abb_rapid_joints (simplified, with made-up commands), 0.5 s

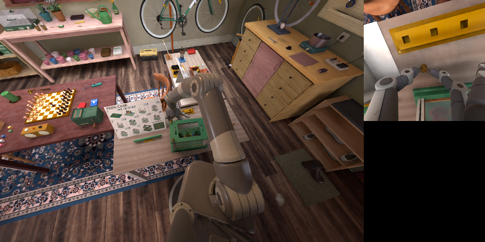R joints -29 64 17 84 -39 43 124, 526 398 44, 0 -2 -100, 24 -97 2, 27, tips 0 -26 176, 30 125 157, 0 24 178, -30 125 157. Torso joints 891. Base. Head 16 58. Camera 6 176 945, 50 15 -85, 28 -96 0
MoveAbsJ [-29.0,63.7,17.2,83.6,-38.6,43.4,124.1], v10, fine, tool0;
g_MoveTo 27.4;
Set_thumb [0.0,-26.4,176.2];
Set_index [30.3,124.6,157.1];
Set_middle [0.0,24.3,178.0];
Set_ring [-30.3,124.7,157.1];
Set_torso [891.1];
Set_base [0.0,0.0,0.0];
Set_head [16.1,58.5];

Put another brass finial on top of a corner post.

MoveAbsJ [-29.4,65.2,16.7,82.8,-38.5,42.2,124.6], v30, fine, tool0;
g_MoveTo 14.9;
Set_thumb [0.0,-19.3,176.3];
Set_index [30.3,124.7,157.4];
Set_middle [0.0,18.3,178.2];
Set_ring [-30.3,124.7,156.1];
Set_head [16.0,58.5];
